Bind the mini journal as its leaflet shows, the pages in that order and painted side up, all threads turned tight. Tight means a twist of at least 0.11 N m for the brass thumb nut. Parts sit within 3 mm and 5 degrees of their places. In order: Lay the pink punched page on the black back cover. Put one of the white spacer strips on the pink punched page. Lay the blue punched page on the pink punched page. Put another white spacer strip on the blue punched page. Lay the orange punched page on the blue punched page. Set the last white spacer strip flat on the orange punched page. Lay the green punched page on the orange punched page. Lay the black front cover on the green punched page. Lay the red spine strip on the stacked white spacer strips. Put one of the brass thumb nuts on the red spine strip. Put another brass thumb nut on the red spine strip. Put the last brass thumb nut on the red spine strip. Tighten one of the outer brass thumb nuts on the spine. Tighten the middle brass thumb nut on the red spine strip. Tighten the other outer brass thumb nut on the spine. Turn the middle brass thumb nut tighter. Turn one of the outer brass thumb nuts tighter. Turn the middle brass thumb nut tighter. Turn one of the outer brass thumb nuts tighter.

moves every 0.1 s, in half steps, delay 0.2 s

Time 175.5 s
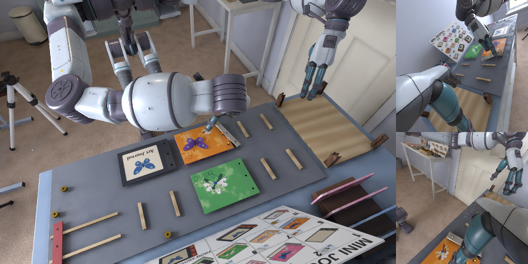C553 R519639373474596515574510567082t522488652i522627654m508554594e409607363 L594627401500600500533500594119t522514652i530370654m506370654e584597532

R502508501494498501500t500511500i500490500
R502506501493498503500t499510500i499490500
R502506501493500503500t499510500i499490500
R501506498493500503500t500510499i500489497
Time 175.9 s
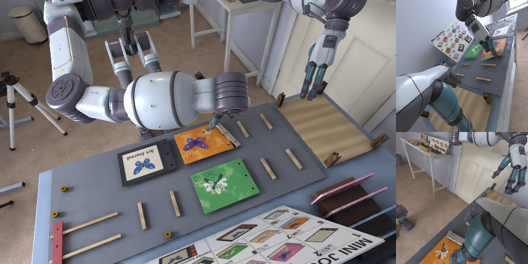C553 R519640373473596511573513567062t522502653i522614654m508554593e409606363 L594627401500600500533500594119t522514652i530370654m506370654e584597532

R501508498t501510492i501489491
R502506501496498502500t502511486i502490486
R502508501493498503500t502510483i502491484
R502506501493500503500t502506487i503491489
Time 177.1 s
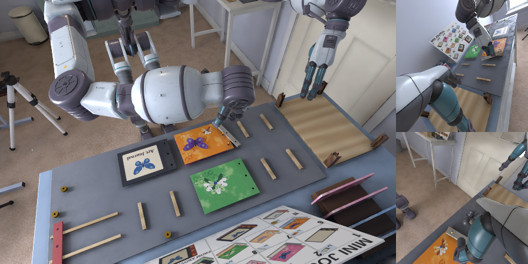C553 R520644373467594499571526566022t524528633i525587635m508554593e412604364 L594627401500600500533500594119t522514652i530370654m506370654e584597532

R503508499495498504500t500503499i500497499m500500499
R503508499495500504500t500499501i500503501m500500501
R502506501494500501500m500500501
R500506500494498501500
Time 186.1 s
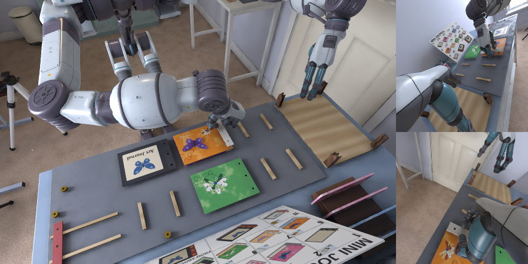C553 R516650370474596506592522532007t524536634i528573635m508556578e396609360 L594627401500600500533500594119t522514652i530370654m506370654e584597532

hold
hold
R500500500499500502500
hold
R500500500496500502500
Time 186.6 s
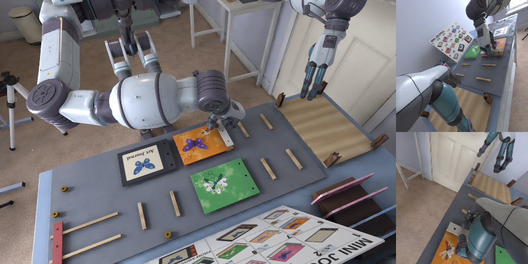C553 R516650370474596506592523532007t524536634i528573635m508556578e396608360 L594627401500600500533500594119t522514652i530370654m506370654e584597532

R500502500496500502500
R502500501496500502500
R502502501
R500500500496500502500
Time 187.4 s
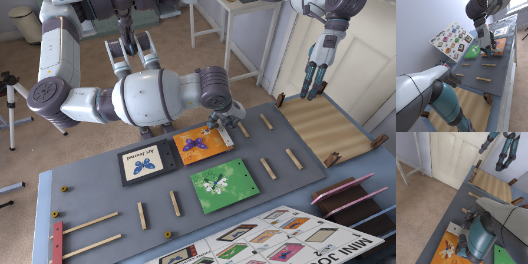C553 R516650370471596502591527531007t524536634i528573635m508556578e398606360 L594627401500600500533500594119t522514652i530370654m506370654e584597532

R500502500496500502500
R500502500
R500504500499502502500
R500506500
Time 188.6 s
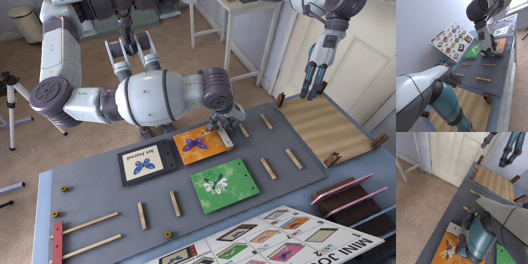C553 R516653370469595500591530530007t524536634i528573635m508556578e399607360 L594627401500600500533500594119t522514652i530370654m506370654e584597532

hold
R500502500
R500504500
R500508500
R500508500
R500508500
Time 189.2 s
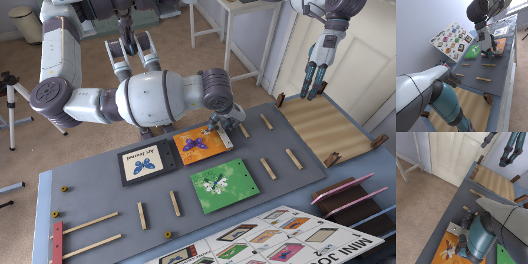C553 R516654370469595500591530530007t524536634i528573635m508556578e399607360 L594627401500600500533500594119t522514652i530370654m506370654e584597532

R501508498
R500508500
R500500500
hold
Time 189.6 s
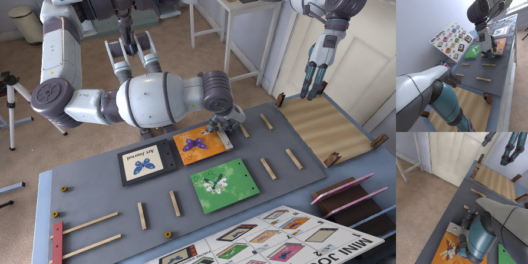C553 R516656370469595500591530530007t524536634i528573634m508556578e399608361 L594627401500600500533500594119t522514652i530370654m506370654e584597532

hold
hold
hold
hold
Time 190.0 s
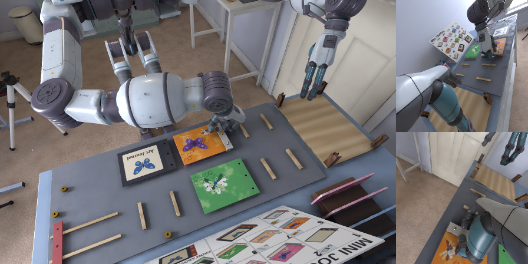C553 R516655370469595500591530530007t524536634i528573635m508556578e399608361 L594627401500600500533500594119t522514652i530370654m506370654e584597532

Rt502505497
Rt501503499i500498500
Rt499500500i500499500
Rt500499500i500501500
hold
Rt500498500i500502500
Rt500498500i500503500
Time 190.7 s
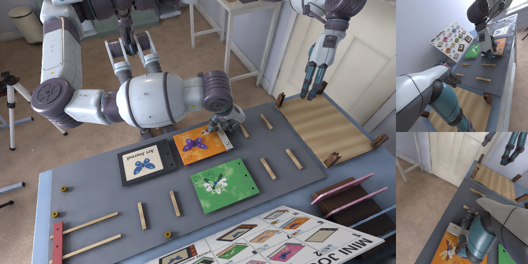C553 R516655370469595500591530530008t524536634i528573635m508556578e399608361 L594627401500600500533500594119t522514652i530370654m506370654e584597532

Rt500495500i499507500m500500502
Rt500493500i498513500m500499507
Rt500493499i497515500
Rt500497499i498508500m500500507
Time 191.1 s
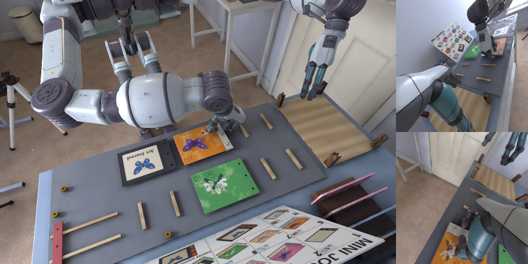C553 R516655370469595500591530530013t524533634i527577634m508556579e399608361 L594627401500600500533500594119t522514652i530370654m506370654e584597532

Rm500500507
Rm500500507
hold
Ri500499501
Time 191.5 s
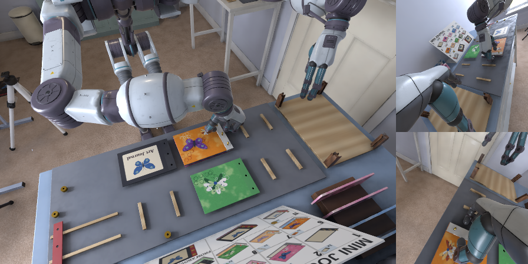C553 R516656370469595500591530530024t524527633i525589635m508555588e399608361 L594627401500600500533500594119t522514652i530370654m506370654e584597532

Rm500500501
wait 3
R500492500
R500480500
R500466500
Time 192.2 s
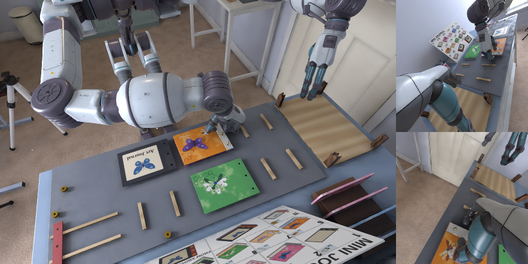C553 R516656370469595500591530530023t524527633i525588635m508554593e399608361 L594627401500600500533500594119t522514652i530370654m506370654e584597532

R500456500
R500454493498506499500
R500458478497518498500
R499472466495528497500
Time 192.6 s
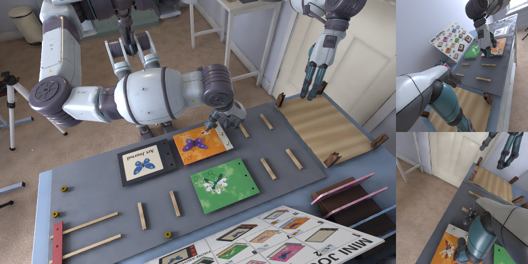C553 R516649370469595500591530530023t524527633i525588635m508554593e399605360 L594627401500600500533500594119t522514652i530370654m506370654e584597532

R498488460494532494500e474486492
R499498458493534493500e471490493
R499500458493536493500e471492493
R500502460494536491500
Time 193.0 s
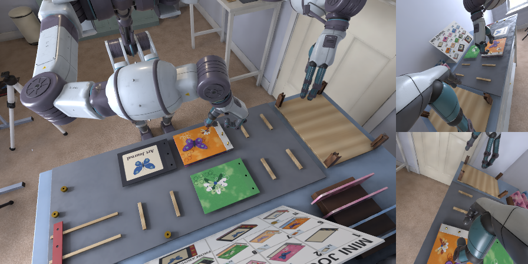C553 R516643364472596502595528512023t524527633i525588635m508554593e396601359 L594627401500600500533500594119t522514652i530370654m506370654e584597532

R500502460494534491500
R499500458494534494500
R498500460494536494500
R498500460493536493500
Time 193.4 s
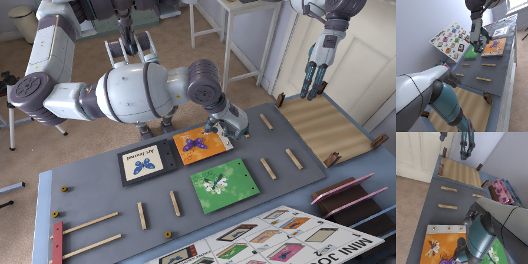C553 R517643356478597505596523486023t524527633i525588635m508554593e391601358 L594627401500600500533500594119t522514652i530370654m506370654e584597532

R498502460493534493500e483494496
R498500460493534493500e488492497
R499500458493536493500e489492498
R500500460493536493500e496498499
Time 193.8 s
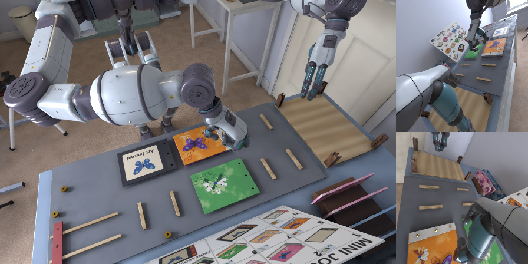C553 R517643347484598506590517461023t524527633i525588635m508554593e388600357 L594627401500600500533500594119t522514652i530370654m506370654e584597532

R499502461493536493500e496498499
R499502461493536493500
R498502460492534494500
R499500461492534494500
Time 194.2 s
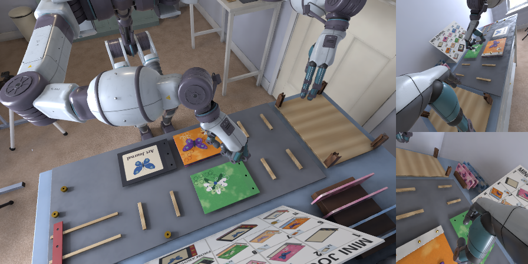C553 R517643338490599506578511438023t524527633i525588635m508554593e386599357 L594627401500600500533500594119t522514652i530370654m506370654e584597532

R499500461493534493500
R500500464494532494500
R499502468495530497500
R501502474495524497500
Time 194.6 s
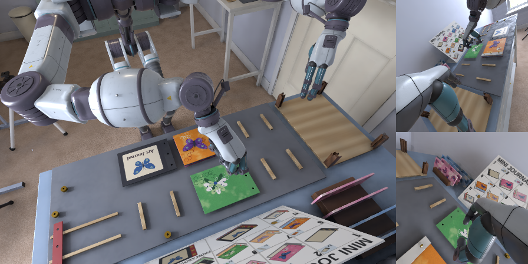C553 R517643330497600503560504420023t524527633i525588635m508554593e387600357 L594627401500600500533500594119t522514652i530370654m506370654e584597532

R499502483495516497500
R499500490497508498500
hold
hold
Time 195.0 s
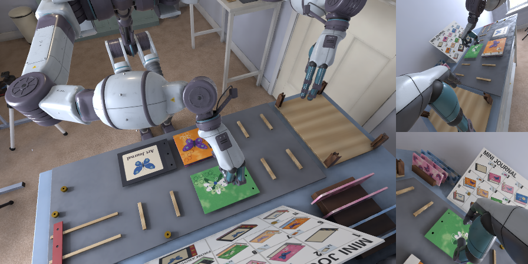C553 R517644324500600500545500411023t524527633i525588635m508554593e389600357 L594627401500600500533500594119t522514652i530370654m506370654e584597532

hold
Rt500500503i500502503m500500502
Rt501493511i499511512m499502516
Rt501477519i501527519m498519543
Rt499466517i503535514m497556557
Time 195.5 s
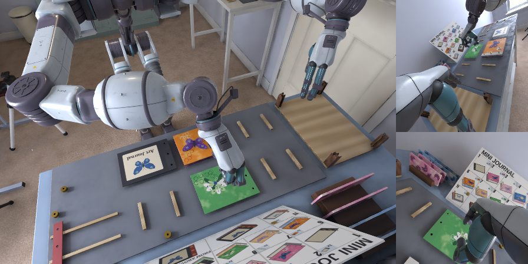C553 R517644324500600500544500410024t524527635i525590638m508554594e389600357 L594627401500600500533500594119t522514652i530370654m506370654e584597532

Rt498469508i506528505m498570543
Rt497482500m499556517
Rt498492498m500527501
Rt499496499m500509499
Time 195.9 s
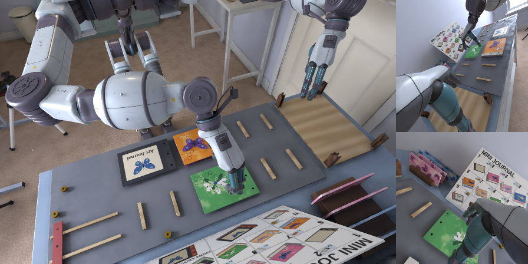C553 R517644324500600500544500410109t523492653i528628654m505614655e389600357 L594627401500600500533500594119t522514652i530370654m506370654e584597532

hold
Rt501503501i500499500m500504500
Ri501502499m501516496
Ri501488503
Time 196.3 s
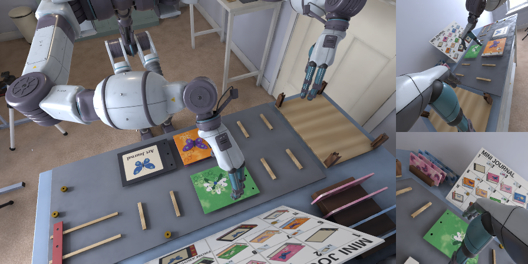C553 R517644324500600500544500410119t521486652i530628654m505630654e389600357 L594627401500600500533500594119t522514652i530370654m506370654e584597532

Ri502481504m500513497
Ri503481503m500507499
Ri504480502m500506500
Ri503480500m500504500
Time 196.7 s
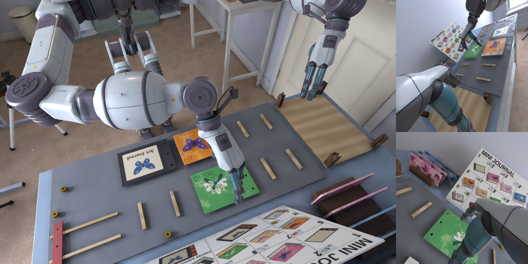C553 R517644324500600500544500410118t522490653i531609659m506646651e389600357 L594627401500600500533500594119t522514652i530370654m506370654e584597532

Ri501480499
Ri498481498
Ri498488498
Ri499496499
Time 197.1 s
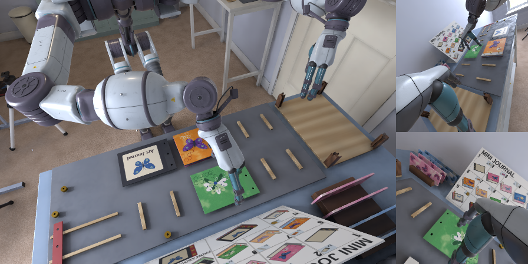C553 R517644324500600500544500410106t522490653i534580659m506652651e389600357 L594627401500600500533500594119t522514652i530370654m506370654e584597532

hold
hold
R500516500e500500500
R500532500
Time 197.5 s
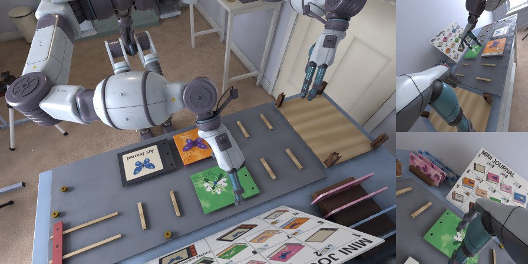C553 R517644324500600500544500410099t522490653i532568656m506652651e389600357 L594627401500600500533500594119t522514652i530370654m506370654e584597532

R500538500i501505501
R498532499
R498518499
hold
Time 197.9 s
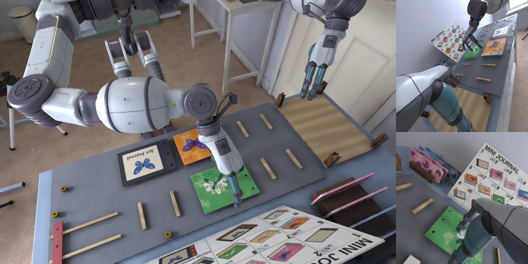C553 R517650324500600500544500410099t522490653i532568656m506652651e389602358 L594627401500600500533500594119t522514652i530370654m506370654e584596532

hold
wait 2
Ri499509502
Ri500508502
Ri501502501
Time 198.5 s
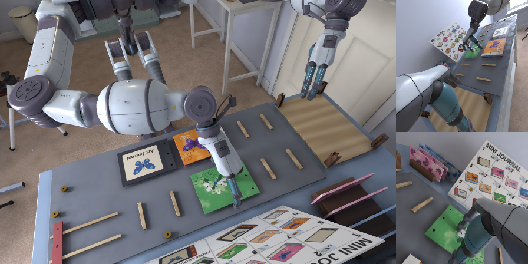C553 R516651323500600500544500410099t522490653i532569657m506652651e389604358 L594627401500600500533500594119t522514652i530370654m506370654e584596532

Ri501496499
hold
Ri501500500
Ri501504501
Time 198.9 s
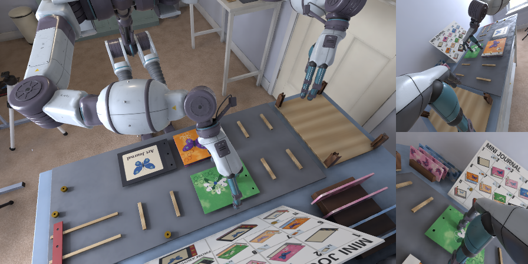C553 R516651323500600500544500410101t522490653i532572657m506652651e389604358 L594627401500600500533500594119t522514652i530370654m506370654e584596532

hold
Ri500502500
hold
Ri500501500
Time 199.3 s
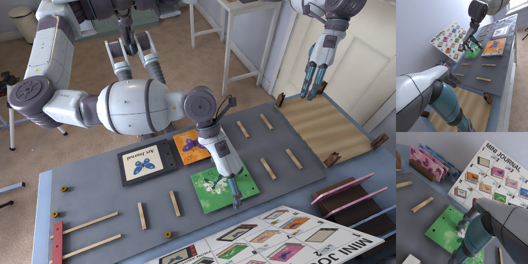C553 R516651323500600500544500410100t522490653i533571657m506652651e389604358 L594627401500600500533500594119t522514652i530370654m506370654e584596532

Ri500505501
Ri498509502
Ri499509502
Ri501505501
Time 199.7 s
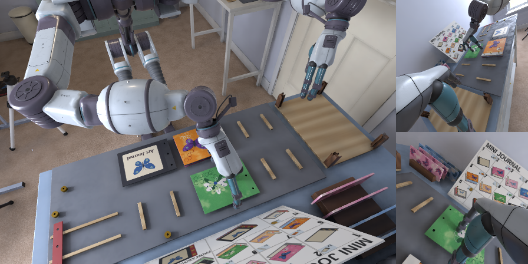C553 R516651323500600500544500410098t522490653i532567656m506652651e389604358 L594627401500600500533500594119t522514652i530370654m506370654e584596532

Ri502499500
hold
hold
Ri500499500
